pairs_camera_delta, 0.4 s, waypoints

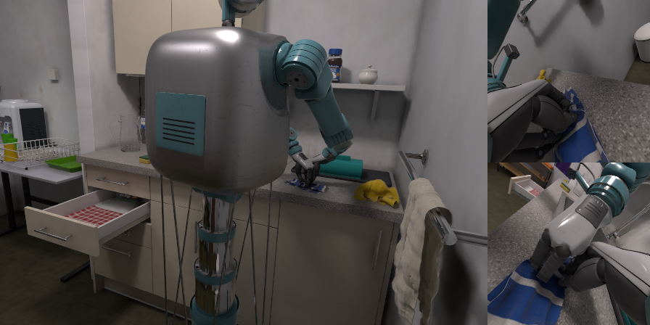R 296 85 1331, -11 97 23, -73 -23 64, 0, tips 17 40 125, 22 53 126, 4 47 125. L 261 94 1291, 1 96 26, -73 -17 66, 0, tips 17 -43 122, 21 -57 125, 4 -51 123. Base. Camera 706, 5 -97 -25

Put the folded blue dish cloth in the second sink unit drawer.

R: position x=+2 y=-3 z=-1 rotation rx=-0.1 ry=+0.1 rz=+0.0 thumb thumb_x=+6 thumb_y=+49 thumb_z=-32 index index_x=-6 index_y=-35 index_z=-21 middle middle_x=+2 middle_y=-15 middle_z=-10 | L: position x=-1 y=-3 z=+0 rotation rx=+0.2 ry=-0.1 rz=+0.2 thumb thumb_x=+5 thumb_y=-40 thumb_z=-26 index index_x=-2 index_y=+32 index_z=-18 middle middle_x=+0 middle_y=+12 middle_z=-7 | base forward=+0 left=+0 turn_left=+0.0
